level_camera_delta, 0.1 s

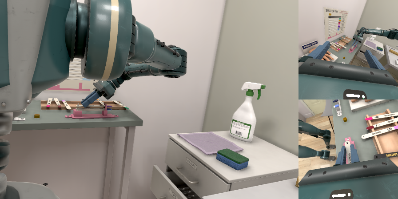R -224 260 945, -68 67 -31, -42 0 91, 15. L -519 46 741, 62 18 77, 78 -4 -62, 110. Camera 318, 3 22 98, 99 -13 0

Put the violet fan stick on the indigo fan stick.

R500503500500500500494 L500500500
